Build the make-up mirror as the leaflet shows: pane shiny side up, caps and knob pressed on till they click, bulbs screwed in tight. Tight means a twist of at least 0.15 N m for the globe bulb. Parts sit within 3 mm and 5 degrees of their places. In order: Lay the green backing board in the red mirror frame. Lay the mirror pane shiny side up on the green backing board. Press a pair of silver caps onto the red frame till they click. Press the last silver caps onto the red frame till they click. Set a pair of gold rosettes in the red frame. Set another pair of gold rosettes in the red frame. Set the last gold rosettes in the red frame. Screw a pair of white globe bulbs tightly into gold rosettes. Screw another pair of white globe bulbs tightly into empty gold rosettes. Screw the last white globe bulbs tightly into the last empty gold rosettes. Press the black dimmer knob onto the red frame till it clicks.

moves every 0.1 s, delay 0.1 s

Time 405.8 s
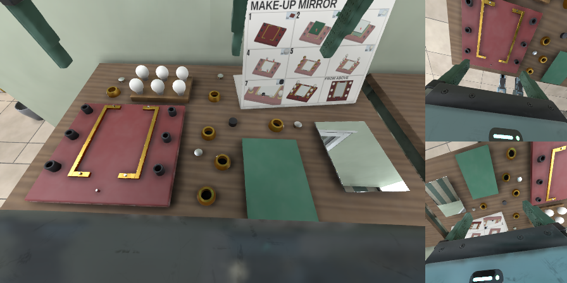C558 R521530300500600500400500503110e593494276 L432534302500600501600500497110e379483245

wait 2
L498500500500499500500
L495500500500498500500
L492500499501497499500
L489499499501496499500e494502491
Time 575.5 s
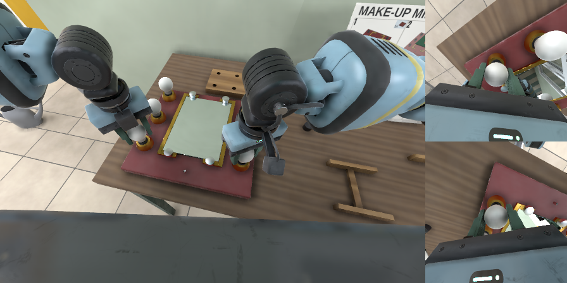C558 R518590290499600499401499484043e596540289 L449590306501600500592499540044e380521277

R501500501500559500500e500498500 L501500501500560500500e500502501
R501500501500559499500 L501500501500560500500
R501500501500560500500 L501500501500560500500e501503501
R502500501500560500500 L501500502500560500500
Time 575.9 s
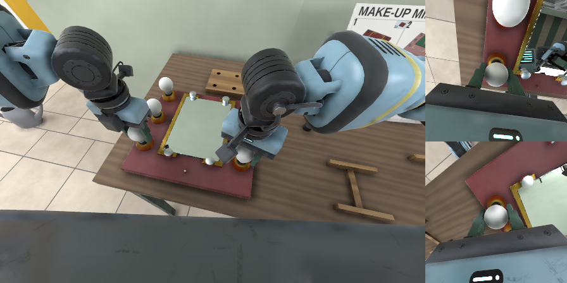C558 R517590290499600499425500566043e596540289 L449590306501600500589499455044e380522277

R502500501500559500500e500498500 L502500501500560500500e501502502
R502500500500559499500 L502500501500560500500
R502500500499560500500 L502500501500560500500e501501501
R502500500499560500500 L502500501500560500500
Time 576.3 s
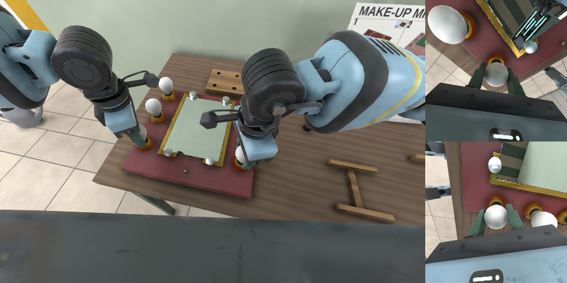C558 R517590290499600499502501600043e596540288 L449590306501600500523500403044e380524277

R502500500499559500500 L502500501500560500500
R502500500499559499500e501499500 L502500501500560500500e501502500
R502500499499560500500 L502500500500560500500
R502500499500560500500 L502500500500560500500e502500501
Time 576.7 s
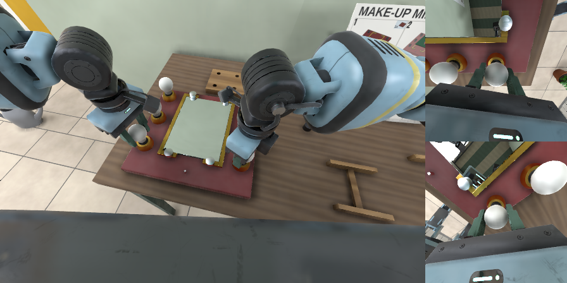C558 R517590290499600499579501561043e596540288 L449590307501600500439501421044e380525277

R502500499499558500500 L502500500500559500500
R502500499499559500500e502498499 L502500500500560500500
R501500499500559500500 L502500500500560500500
R501500499500559500500 L502500500500560500500
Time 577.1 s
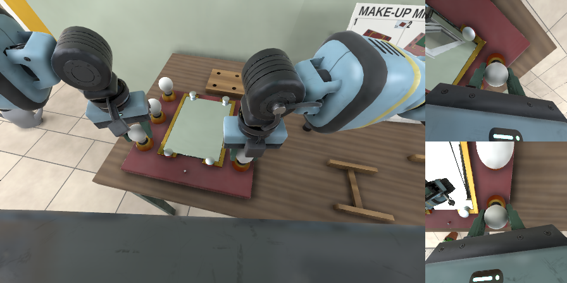C558 R518591290499600499598501478043e596540288 L449591307502600500400502497044e379526277

R501500499500559500500e501502500 L502500500500559500500e501502501
R501500499500556500500 L501500500500557500500
R501500499500536500500 L501500500500537500500
R501500499500514500500 L501500500500515500500
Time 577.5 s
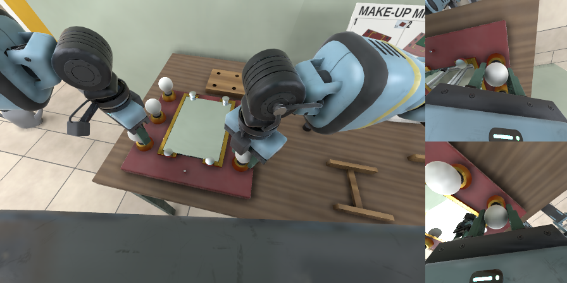C558 R518590290499600500557500418043e596540288 L449591307502600500424502565044e379527277

hold
R500500499500500500500
hold
R500500499500497500510 L501500500500497500510
R500500499500478500509e501497500 L501500500500478500508e501497501
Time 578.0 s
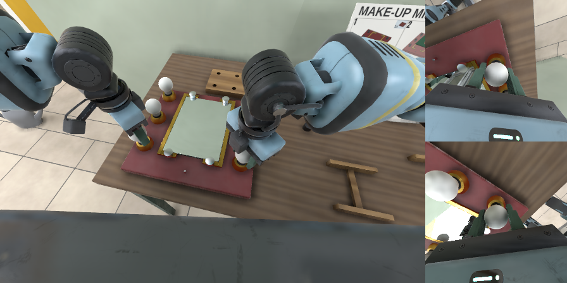C558 R518590290499600500555500417043e596540288 L449591307502600500426501567044e379527277

R500500499500455500500 L501500500500455500500
R501500499500442500500 L500500500500444500500e501497500
R501500499500440500500 L499500500500442500500
R500500500500440500500e500499500 L500500500500441500500e501497500
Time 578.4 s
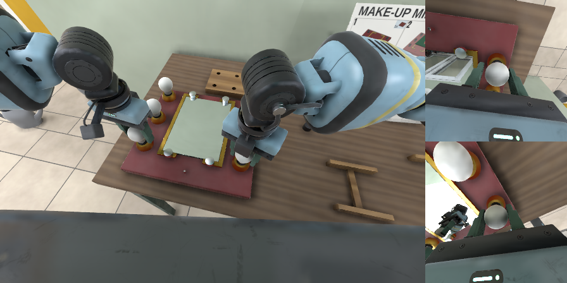C558 R518590290499600499594500467052e596540288 L449591307502600500400502509052e379526277

R500500500500440500500 L500500500500440500500
R500500500500441500500 L500500500500441500500
R500501500500440500500 L500500500500441500500e501496500
R500500500500441501500 L500500500500441500500
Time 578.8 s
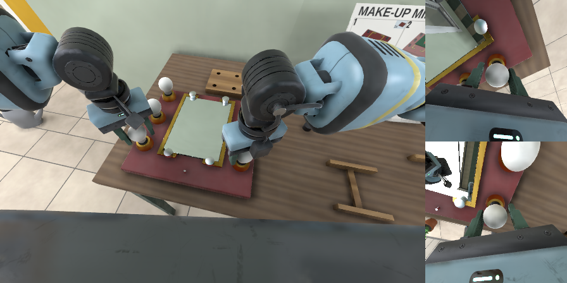C558 R518590290500600499585501552052e595540288 L449591307502600500430501428052e379525277

R500500500500442501500e500498500 L500500500500441500500
R500500500500441500500 L500500499500441500500e501496500
R500500500500440500500 L500500499500441500500
R500499500500441500500 L500499500500441500500
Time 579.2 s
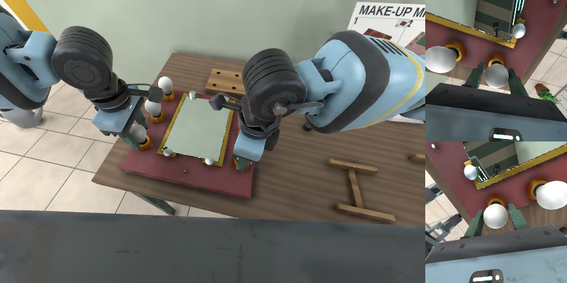C558 R518590290499600499514501599052e596539288 L449590307501600501510500400052e380523277

R500500500500441500500 L500501500499440500500e500497500
R500500500500441500500 L500500500500441500500
R500500500500441500500 L500500500500441500500
R500500500500440500500e500499500 L500500500500441500500e501498500
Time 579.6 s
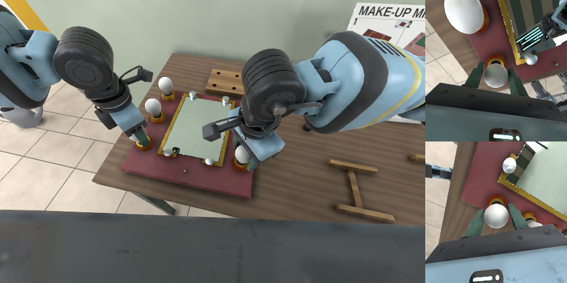C558 R518590290500600499433500574052e595540288 L449591306501600500583499444052e380523277

R499500500500440500500 L500500500500441500500
R500500500500442500500 L500500500500442500500e500494499
R500500500500442500500 L500500500500441500500
R500500500500441501500 L500500501501440500500
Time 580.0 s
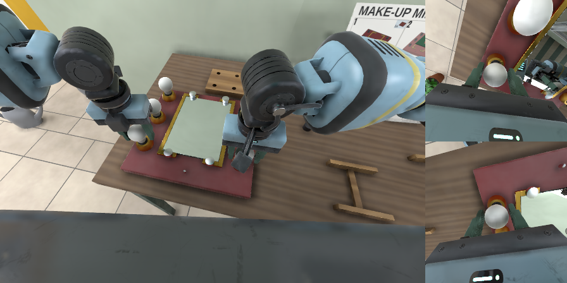C558 R518590290500600500400500496052e595540288 L449591307501600499596499528052e381521277

R500500500500441500500e501498500 L500500500501441500500e499496499
R500500500500441500500 L500500500500441500500
R500500500500446500488 L500500500500446500489
R500501500500485500500 L500500500500485500500e498500499
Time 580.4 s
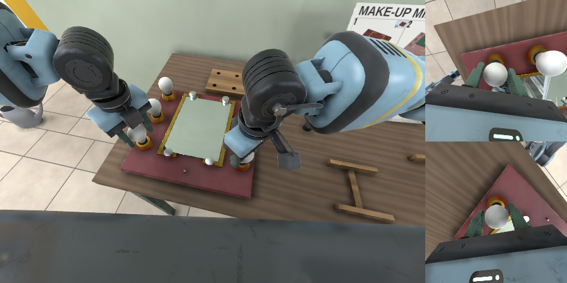C558 R518590290499600499439499421052e596540288 L449591307501600499540500592052e381520277

R500500501500530500500 L500500500500530500500
R500500501500554500500e500498500 L500500501500554500500e499501500
R500500501500559500500 L500500501500559499500
R501500501500559500497 L500500501500560500497e500501500
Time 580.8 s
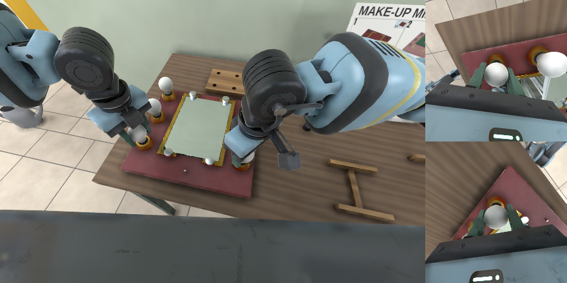C558 R518591290499600499412499453043e596540289 L449591306501600500574500567044e380521277

R501500501500559500497 L501500501500559500500
R501500501500560500500e500498500 L501500502500560500500
R501500501500560500500 L501500502500560500500
R502500501500560500497 L501500502500559500500e501502501
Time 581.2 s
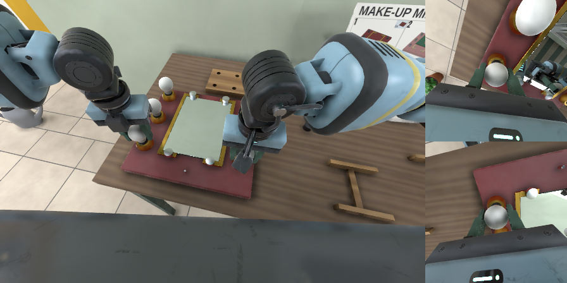C558 R517590290499600500407499537043e596540289 L449591306501600500599499486044e380523277

R502500501499560500500 L501500502500560500500
R502500501499560500500 L502500502500560500500e501501501
R502500501500559499500 L502500501500559500500
R503500500500559499500e500497500 L502500501500559500500
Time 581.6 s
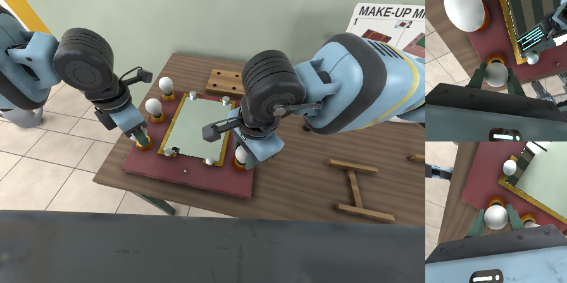C558 R517591290499600499470500595043e596541289 L449591306501600500552500415043e380523277

R502500500499559500500 L502500501500559500500
R503500500499560500500 L502500501500560500500e500500500
R503500500499559500500 L502500501499559500500
R502500499499559500500e502498499 L502500500499559500500
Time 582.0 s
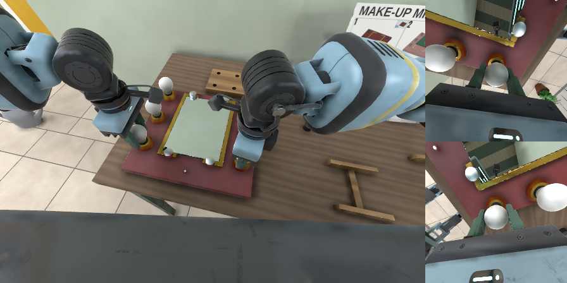C558 R517590290499600500554501584043e596540288 L449591306501600500468501405043e380524277

R502500499499560500500 L502500500500559500500
R502500499499560500500 L502500500500560500500
R502500499499559500500 L502500500500560500500e501503501
R502500499500559500500 L502500500500560500500
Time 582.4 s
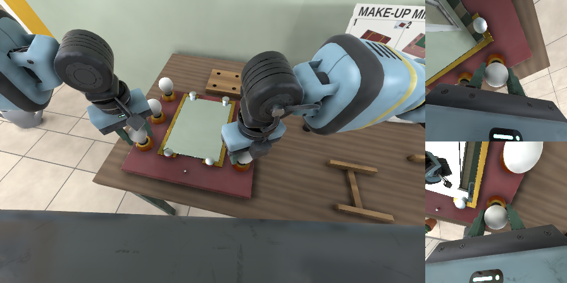C558 R517591290499600499599501512043e596541288 L449592307501600500407501464043e379526277

R501500499500560500500e501498500 L502500500500560500500e501500501
R501500499500559500500 L502500500500559500500
R501500499500554500510 L501500500500554500509
R501500499500514500509 L501500500500517500500
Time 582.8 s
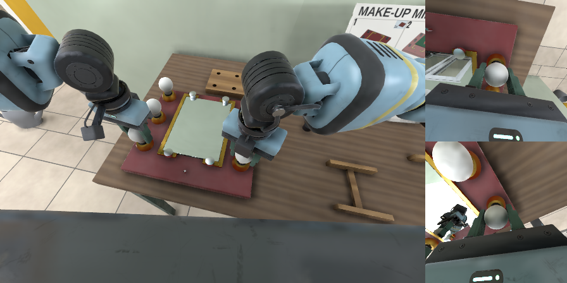C558 R518591290499600500573500432043e596541288 L449592307501600500413501548043e379527277

R500500499500470500500 L501500500500475500500e502498501
R500500500500447500500 L500500500500453500500
R500500500500441500500e500497500 L500500500500447500500e501496500
R500500500500441500500 L500500500500447500500
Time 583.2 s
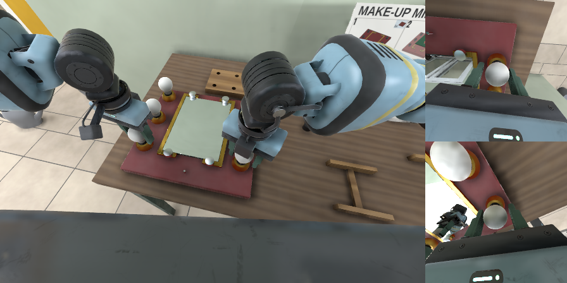C558 R518591290499600499595500468052e596540288 L449591307501600500401501515052e379526277

R500500500500441500500 L500499500500448500500
R500501500500441500500 L500500500500447500500e501496500
R500500500500441500500 L500500500500447500500
R500500500500441500500 L500500500500447500500
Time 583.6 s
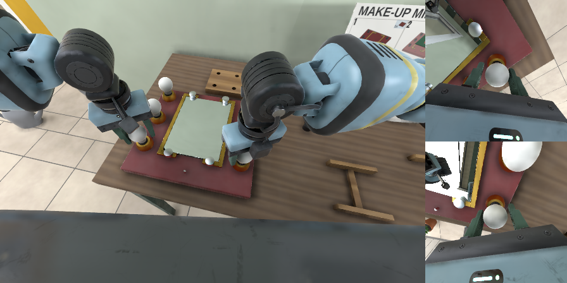C558 R518591290500600499585501552052e596541288 L449591307501600500419501441052e380525277

R500500500500441500500e500498500 L500500499500447500500e500498499
R500500500500441501500 L499500500500448500500
R500499500500441500500 L500500500500447500500
R500500500500442500500 L500500500500447500500e501496500
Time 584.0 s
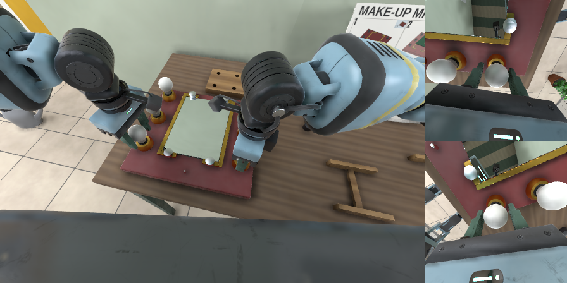C558 R518591290499600499514501599052e596540288 L449591307501600500485500401052e380525277

R500500501500441500500 L500500500500447500500
R500500500500440500500 L500500500500447500500
R500500500500440500500e500497500 L500500500500447500500e501498500
R500500500500441500500 L500500500500447500500
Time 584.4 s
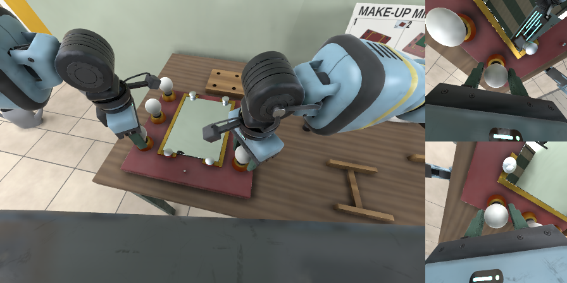C558 R518591290500600499432500574052e595540288 L449591307501600500560499420052e380523277

R500500500500442500500 L500500500500448500500
R500501500500441500500 L500500500500447500500e501497500
R500500500500441500500 L500500500500447500500
R500500500500440500500 L500500500500447500500e499497499
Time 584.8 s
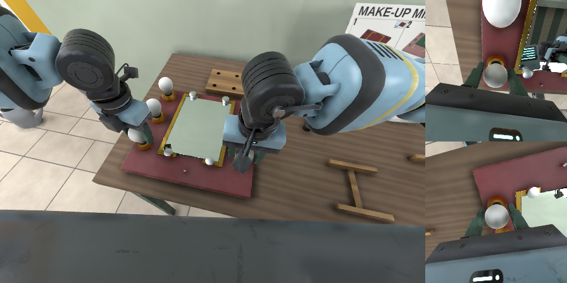C558 R518591290499600500400499496052e596540288 L449591307501600500599499486052e380522277

R500500500500441500500 L500500500501447500500
R500500500500441500500e500497500 L500500500501447500500e500495499
R500500500500443500500 L500500500500450500500
R500500500500462500500 L500500500500467500500
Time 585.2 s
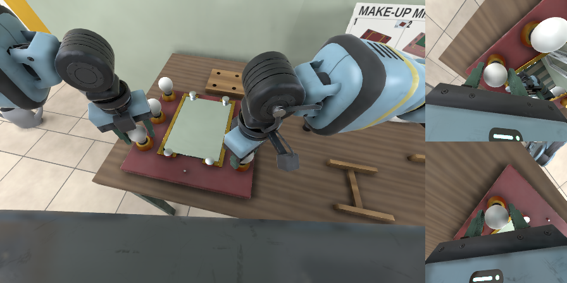C558 R518591290499600500439499421052e596540288 L449591307501600500581499559052e380521277

R500500500 L500500500500487500500
R500500500500498500500
hold
R500500500500503500488 L500500500500502500488
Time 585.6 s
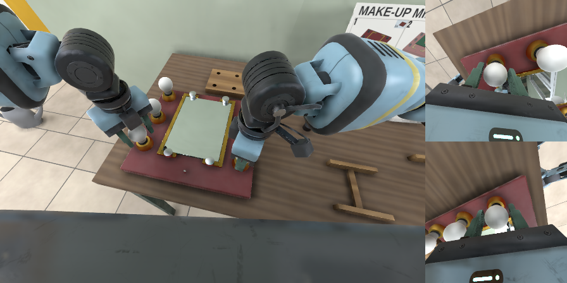C558 R518591290499600499459499409052e596540288 L449591307501600500567500574052e380521277

R500500500500521500500 L500500500500516500500
R500500500500541500500 L501500501500532499500e500501500
R500500501500552500500 L501500501500539500500
R500500501500555500500e500498500 L501500501500541500500
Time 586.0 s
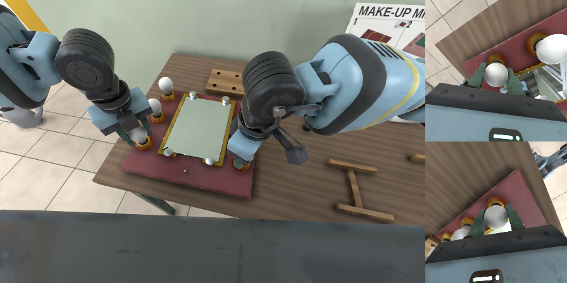C558 R518591290499600499426499432043e596541288 L449591306501600499586500551044e380522277

R501500501500556500497 L501500501500542499500
R501500501500555500500 L501500501500542499500e500502500
R501500501500555500500 L501500501500542500500
R501500501500555500500 L501500501500541500500
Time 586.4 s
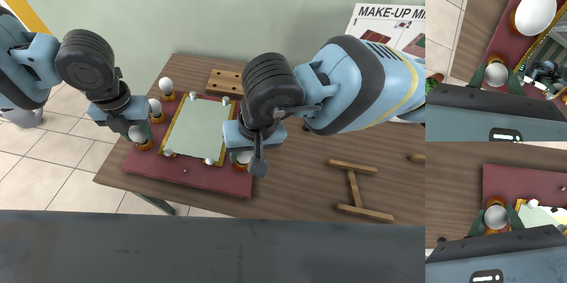C558 R517591290499600500400499508043e596541289 L449592306501600500600499492044e380523277

R501500501500556500500e500498500 L501500501500541500500e500501500
R502500501500555500500 L501500501500542500500
R502500501499555500500 L502500501500542500500
R502500501499555500500 L502500501500541500500e499501500
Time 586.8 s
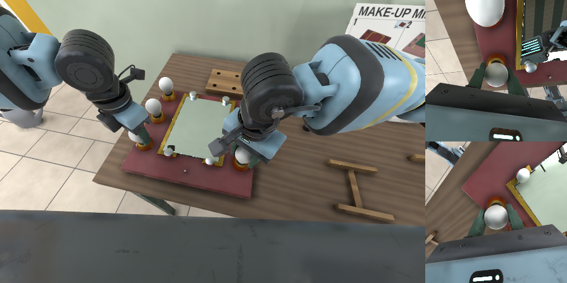C558 R517591290499600499438500578043e596541289 L449592306501600500576499435044e380524277

R502500501500555500500 L502500501500541500500
R502500500500555499500e501498500 L502500501500541500500
R502500500500555499500 L502500501500542499500
R502500500499555500500 L502500501500542500500e500499500
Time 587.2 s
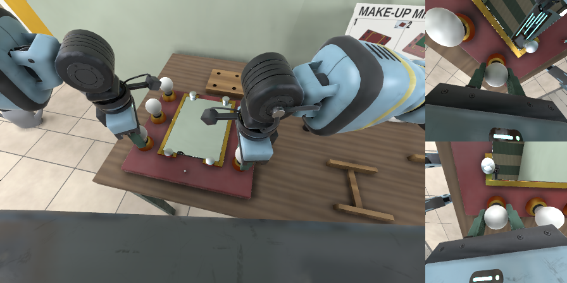C558 R517592290499600499515501599043e596541289 L449592306501600500526500403044e380525277

R502500500499556500500 L502500501500542500500
R502500499500555499500e502498500 L502500501500541500500
R502500499500554499500 L502500501500541500500
R502500499499555500500 L502500500499542500500
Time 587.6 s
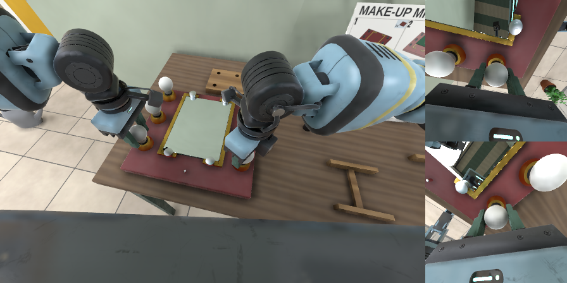C558 R517591290499600499582501557043e596541288 L449592306501600500465501406044e380525277

R502500499499556500500e500499500 L502500500499542500500e500501502
R502500499500555499500 L502500500500541500500
R501500499500554500500 L502500500500541500500
R501500499500555500500 L502500500500542500500e502499501
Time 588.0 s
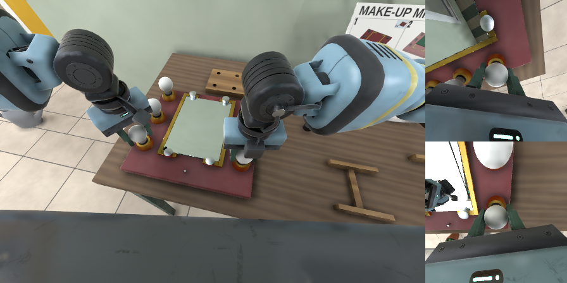C558 R518591290499600500598501478043e596541288 L449591306501600500417501444044e379526277

R501500499499555500500 L502500500500542500500
R501500499499553500500e499499500 L502500500500541500500
R501500499500535499500 L502500500500527500500
R501500499500513499500 L501500501500512500500
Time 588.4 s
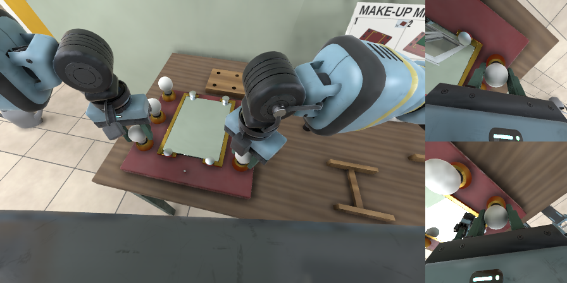C558 R518591290499600500555500417043e596541288 L449591306501600500400501497045e379525277

hold
hold
R500500500500500500500 L500500500500500500500
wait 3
R501500500500500500514 L501500500500500500514
